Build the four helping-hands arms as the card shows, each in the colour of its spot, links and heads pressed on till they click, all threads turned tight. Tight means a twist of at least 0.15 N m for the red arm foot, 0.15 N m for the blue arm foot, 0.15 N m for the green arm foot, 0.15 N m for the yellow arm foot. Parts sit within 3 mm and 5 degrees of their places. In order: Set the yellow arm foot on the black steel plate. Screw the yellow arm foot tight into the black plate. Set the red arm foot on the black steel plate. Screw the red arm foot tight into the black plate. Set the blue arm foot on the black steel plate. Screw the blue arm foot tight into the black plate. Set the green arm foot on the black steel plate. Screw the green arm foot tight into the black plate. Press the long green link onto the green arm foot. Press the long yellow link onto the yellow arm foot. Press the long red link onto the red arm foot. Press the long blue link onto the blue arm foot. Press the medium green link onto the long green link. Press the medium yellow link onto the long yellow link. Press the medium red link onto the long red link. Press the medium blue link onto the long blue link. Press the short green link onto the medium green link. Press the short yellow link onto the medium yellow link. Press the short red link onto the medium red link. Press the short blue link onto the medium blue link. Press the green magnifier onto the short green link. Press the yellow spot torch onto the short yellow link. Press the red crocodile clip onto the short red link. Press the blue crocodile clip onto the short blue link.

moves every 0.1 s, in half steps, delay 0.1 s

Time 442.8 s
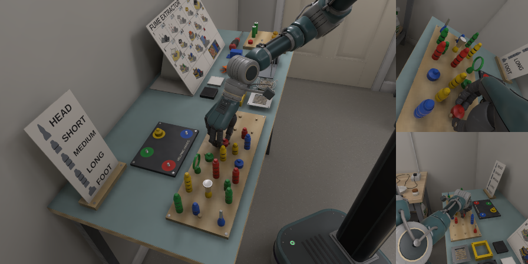C544 R511660401500600500433500426019t515530624i524565625m506563625r490541565l479539559e591597467

R502500498t502518494r500500497l501500497
Ri499490497m500491497r500500497l501501497
Ri498490497
Rr500500497l500500498
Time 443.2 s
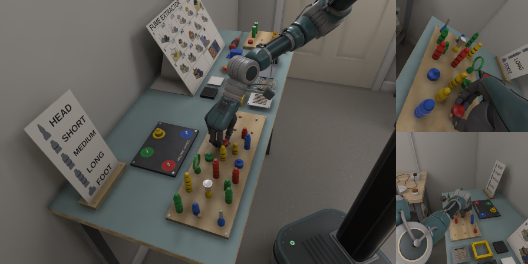C544 R511660401500600500433500426017t515531624i524565625m507562625r490540561l479540555e591597467

Rr500500497l500500498
R500494498t502512497i499493498m499494498l500500498
R491472493r500501497l500501498
R473452487500502500500e478502495
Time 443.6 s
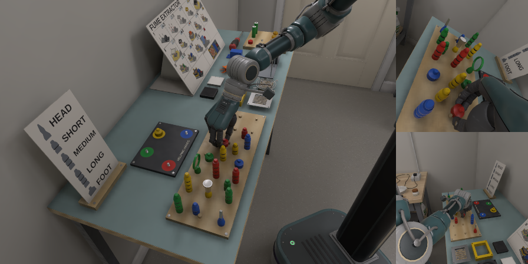C544 R511659401500600500433500426018t515531624i524565625m506562625r490540558l479540553e591597468

R443458475500506500500l500501499
R416482461500510500500
R399500455502510500500r500501499l500501499
R397506453502510500500
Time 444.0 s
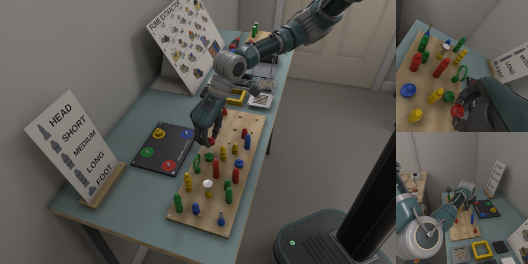C544 R495654394500600500429500429018t515531624i524565625m506562625r490541557l478541551e578602459

R397506455500510500500t501515496i498492498
R401506455500510502500t501516495i498491498m500493497r499501499
R411504458500510502500t502518494i498490497m500492496
R428502465500508502500
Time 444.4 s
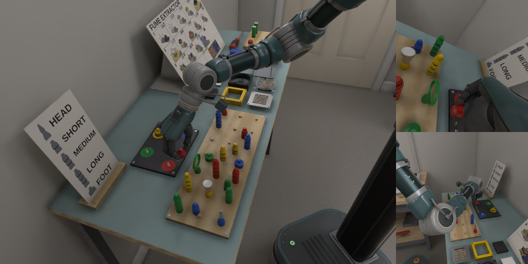C544 R475655385501600500425501434017t515531624i523565625m506562625r490542556l478541551e562606445

R458500481500506502500
R487500494m500492497
hold
R504498499
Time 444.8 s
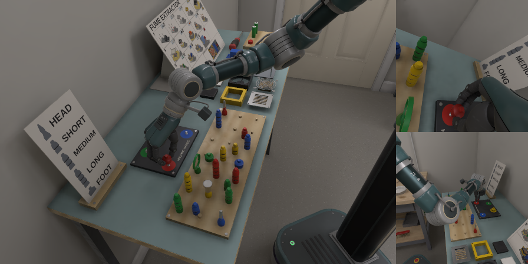C544 R469656383500600500423500436017t515531624i523565625m506562625r490543556l478541551e558606440

hold
hold
R502508498
R502518498
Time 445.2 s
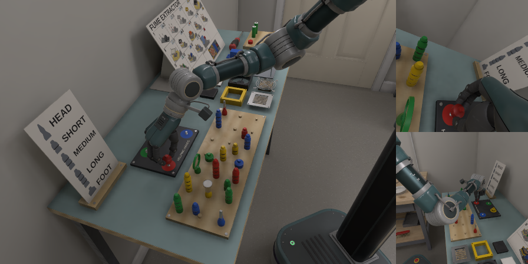C544 R469656382500600500423500436017t515531624i523565625m506562625r490543556l478541551e558606440

R502522498
R502518498500504500500
R504512501500524500500
R504508499500548502500e533532464
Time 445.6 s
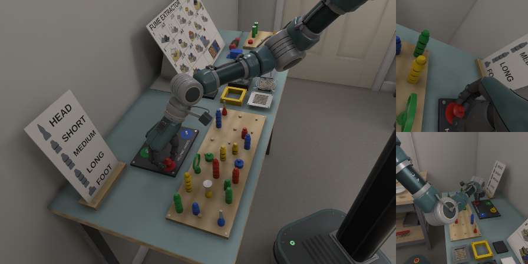C544 R469660382500600500419500441017t515531624i523564625m506561625r490543556l478541551e559608438

R506506499500562502500
R506504499500560500500
R506504499500540500500
hold
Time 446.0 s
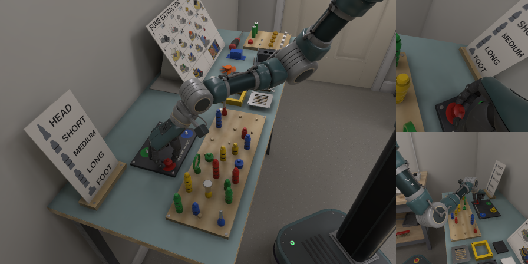C544 R469660382499600499403499475017t513531624i523564625m506561625r490543556l478541551e566614429

R504504501
hold
Rt503514496i499493498m500495498
Rt501505499i500498499m500498499
Rt500499500i500501500m500501500
Rt500499500i500501500m500501500
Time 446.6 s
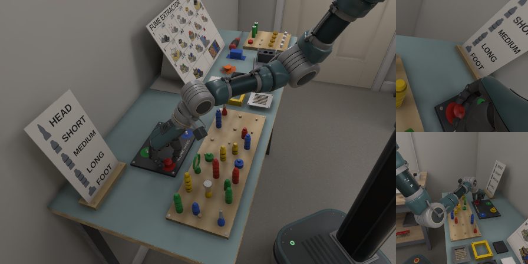C544 R469660382499600500403499475019t513530624i524565625m506562625r490543556l478541551e566614429

Rt500498500i500502500m500502500
R504502499t500498500i500502500m500502500
Rt500494500i500506500m500508500r500499501l500499501
Rt501493500i500507500m500509500r501497503l501497503
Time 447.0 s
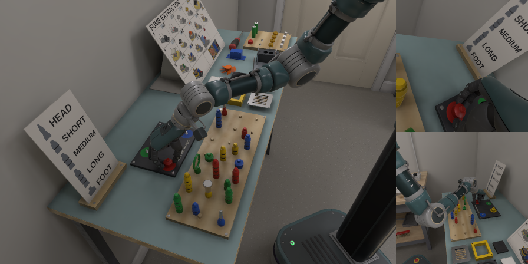C544 R469661382500600500403500475029t513525624i524570625m506568625r490542557l478541551e566614429

Ri500505500m500507500r500498506l501498505
Ri500501500
Rt501499500r500500503
R502498496r500500502l500500502
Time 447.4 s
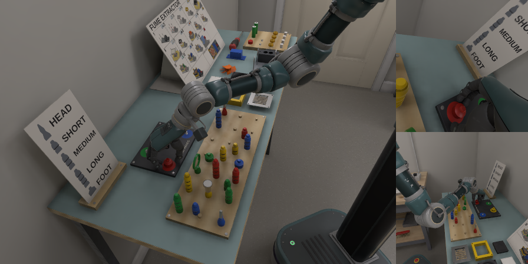C544 R469661382500600500403500475036t514521624i524572625m506573625r490540562l479539556e566614429

R505496493r500500502
R521496476r500500502l500500502
R534498468r500500502
R527500491r500500502l501500502
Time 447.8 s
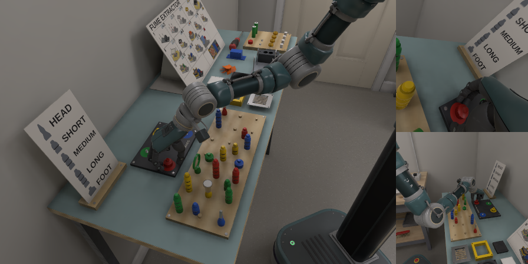C544 R473660379500600500403499475037t515521624i524572625m506574625r490540564l478539558e568616427

R508500529m500498500r500500502
R493500556m500495499
R484500559502502498500m499492499
R468500528i499497500m499491498
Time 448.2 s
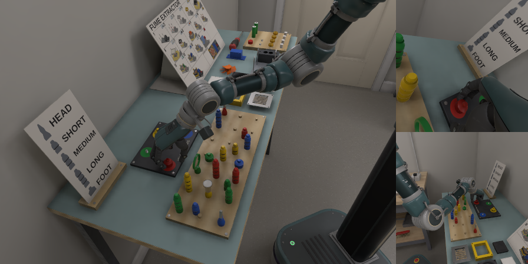C544 R472660385500600500403500475040t515521624i525578626m507573625r490540566l479539559e569614432

R453500492i498493500m499498500
R464498465m500501500
R491498461i500499500
R511498463t501501500i501501500
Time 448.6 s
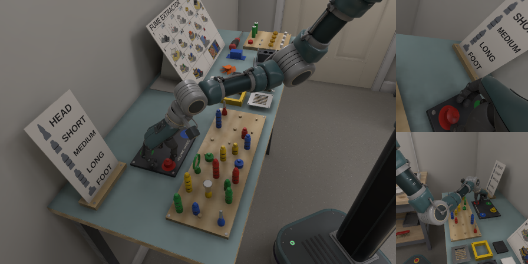C544 R465661383501600501403501476038t511518624i523571626m506572625r490540566l479539559e563613427

R517498462t505504500
R536498472t506506500i500501500
R554498489t505507500
R544500520t501502500
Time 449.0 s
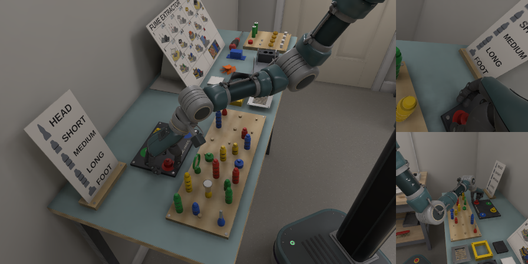C544 R472661377500600500403500476035t516522624i524572626m506572625r490540566l479539559e567616425

R515498544t499499500
R493500558
R484502559m498493499
R468502526m499492499
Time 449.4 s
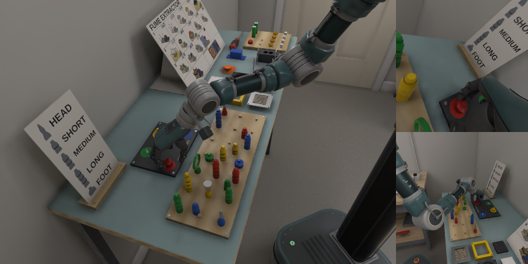C544 R472660385500600500403500475039t515521624i525578626m506573625r490540566l479539559e569614432

R455500490i499493499m500498500
R464498463i500497500
R491498461i500499500m500501500
R509498463i500501500m500501500
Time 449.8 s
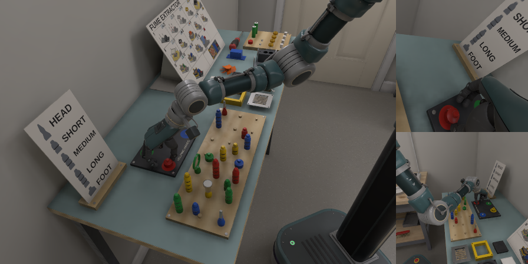C544 R465661383500600501403501476038t511518624i524571626m506571625r490540566l479539559e563613427

R517498462t505504500
R536498470t507506500
R556498487t506507500
R544500520t501502500
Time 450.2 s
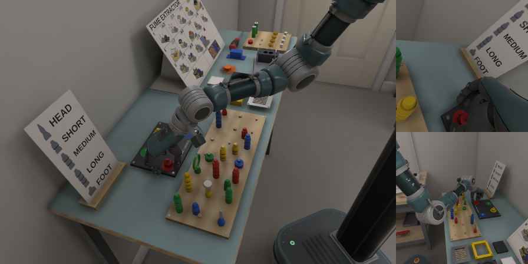C544 R472661377500600500403500476035t516522624i524572625m506572625r490540566l479539559e567616425

R515498544t499500500
R490500559t498499500
R483500558t499499500m498493498
R468500528m499492498
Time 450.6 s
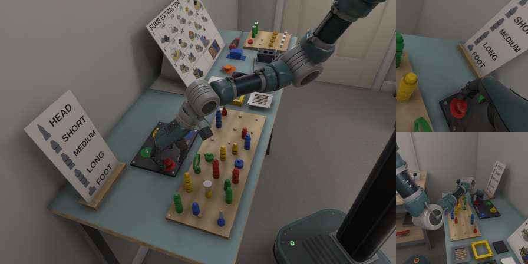C544 R472660385500600500403500475038t515522624i525578626m506573625r490540566l479539559e568614432

R455500490i498494500m500498500
R466498463m500501500
R491498461i500499500
R509498461m500501500
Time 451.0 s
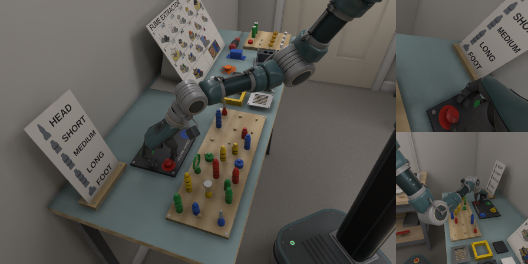C544 R465661383500600501403501476038t511519624i523572626m506572625r490540566l479539559e563613427

R517498460
R536498470t506505500
R556500489t505506499
R544500520t501502500
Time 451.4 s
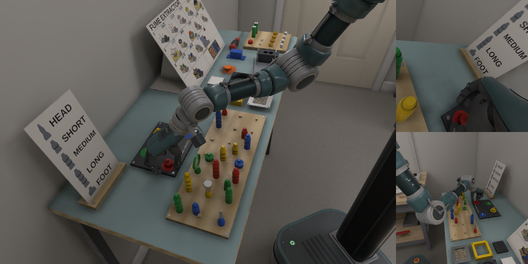C544 R472661377500600500403500476036t516522624i524572625m506573625r490540566l479539559e567616425

R515498544t499500500
R490498559
R483500558m499492499
R468500528m499492498
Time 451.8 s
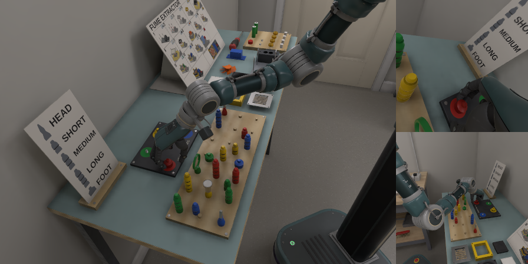C544 R472660385500600500403500475039t515522624i525578626m506574626r490540566l479539559e568614432

R454500494i498494499m500498499
R463498477m500501500
hold
R500498498
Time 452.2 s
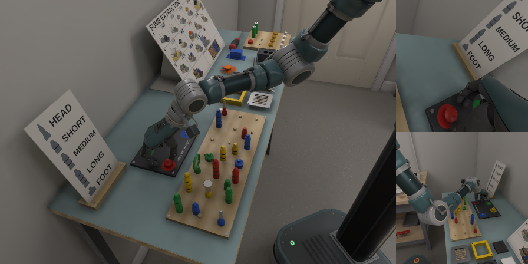C544 R465661384500600500403501476036t514521624i523572625m506572625r490540566l479539559e563613428

Ri501501500
hold
hold
R504500484
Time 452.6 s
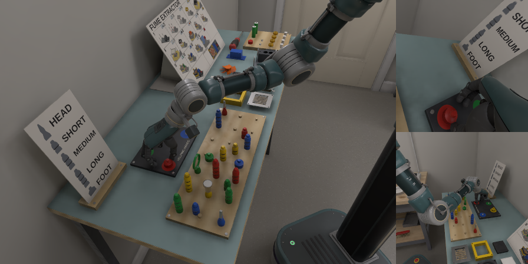C544 R465660385500600500403500476036t514521624i524572625m506572625r490540566l479539559e563613428

R510498471
R513498461
R517498458t505502500
R536498468t507504500
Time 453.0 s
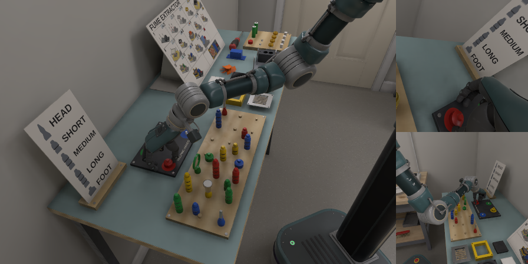C544 R467661379500600501403500476040t512517625i524573625m506572625r490540566l479539559e563614425

R554498487t506506500
R544500520t501502500
R515498544t499500500
R491500557
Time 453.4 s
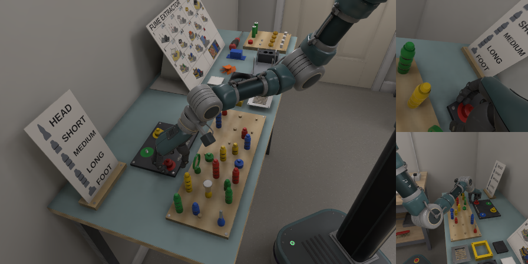C544 R474660380500600500403500475039t516522624i524573625m508579627r490540566l479539559e569616428

R483502558m498492498
R468500526m499492498
R455500492i498493500m500498500
R466498463i499497500
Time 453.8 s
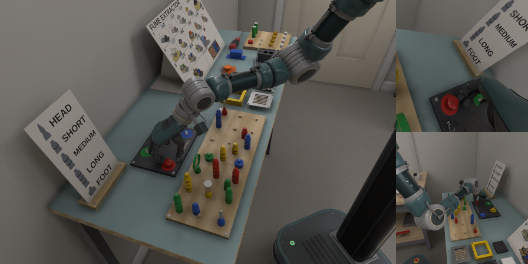C544 R467661386500600500403500476035t516522624i524573625m506571625r490540566l479539559e565614430

R489498460
R509498461i500501500m500501500
R517498460i500501500
R538498471t506506500
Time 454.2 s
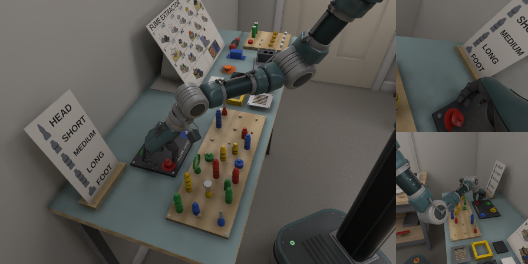C544 R467661379500600501403501476040t512517625i524572625m506572625r490540566l479539559e563614425

R556498489t505506499
R544500520t501502500
R513498544t499500500
R491500557
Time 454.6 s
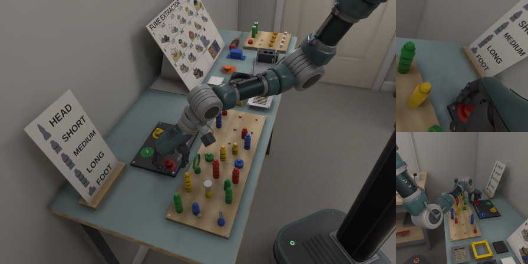C544 R474660380500600500403500475039t516522624i524572625m508579627r490540566l479539559e569616428

R483500558t499499500m498492498
R468500528m499492498
R455500492i498493499m500498500
R466498463i499497500
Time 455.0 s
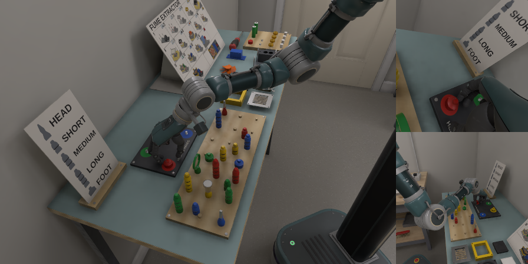C544 R467661386500600500403500476035t515521624i524573625m506571625r490540566l479539559e565614430

R491498459i500499500m500501501
R509498461i500501500m500501500
R517498462
R536496472t506505500
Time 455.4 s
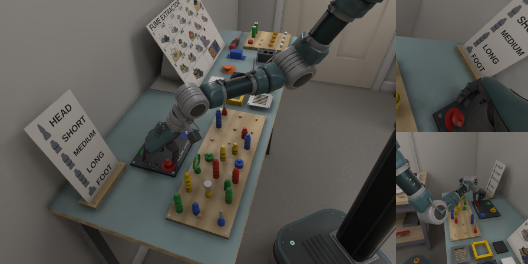C544 R467661379500600500403500476040t512517625i523572625m506572625r490540566l479539559e563614425

R556498489t505506500
R544500520t501502500
R513498544t499500500
R490500559
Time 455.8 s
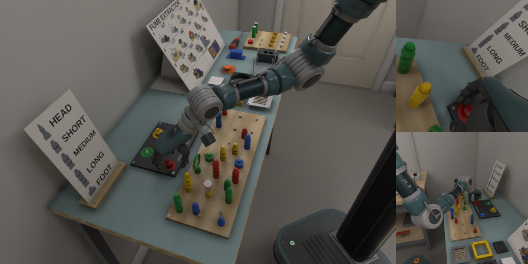C544 R474660380500600500403500475039t516522624i523572625m507579626r490540566l479539559e569616428

R483502558m499492499
R468500528m499492499
R455498490i499493500m500498500
R466498463i500497500
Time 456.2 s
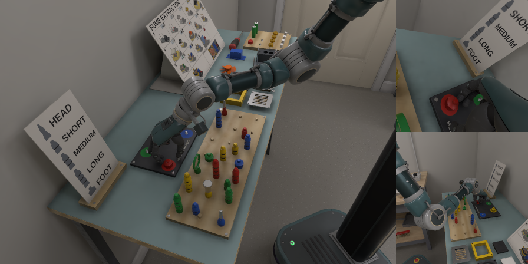C544 R467660386500600500403500476035t515522624i523573625m506571625r490540566l479539559e565613430

R491500461i500499500m500501500
R509498463m500501500
R517498460i500501500
R536498470t506505500
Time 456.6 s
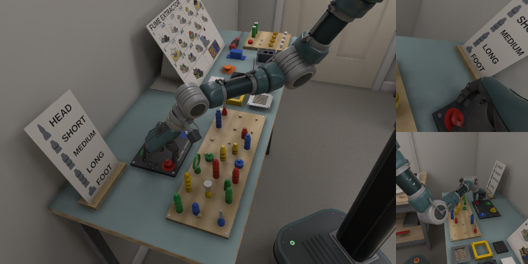C544 R467661379500600500403500476040t512517625i523572625m506572625r490540566l479539559e563614425

R556498489t505506500
R544500522t501502500
R515498544t499500500
R491500557
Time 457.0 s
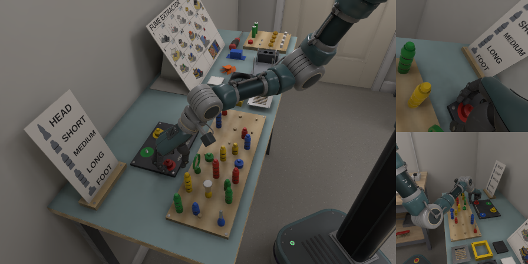C544 R474660380500600500403500475039t516522625i524572625m508579627r490540566l479539559e569616428

R483500556m498492498
R468500528m499491498
R454500494i499493499m500498499
R462498479i500497500
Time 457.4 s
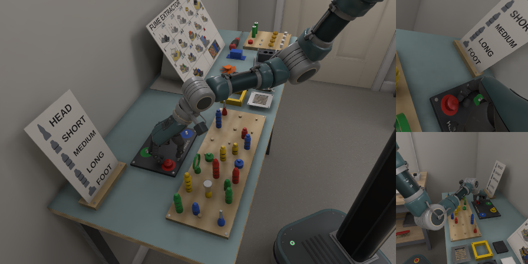C544 R467661386500600500403500476035t515522625i524573625m506571625r490540566l479539559e565614430

R483498488i500499500m500502501
R500498498i500501500
hold
hold
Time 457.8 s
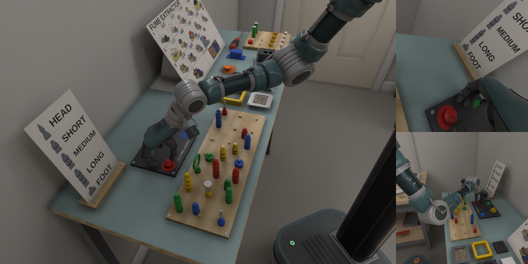C544 R465660385500600500403500476037t515521625i524572625m506573626r490540566l479539559e563613428

hold
R506498485
R510498471
R511498461
